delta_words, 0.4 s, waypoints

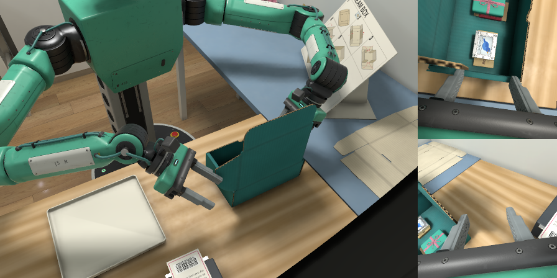R 12 616 402, 84 49 -24, -27 -2 -96, 59. L 231 698 651, -41 89 -22, -46 1 89, 72. Base. Camera 1585, 1 74 67, 100 -1 0

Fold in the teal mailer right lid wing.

R down 1 away 34 ccw 1 open 1 L down 11 tipaway 1 tipright 1 open 1 B500500500
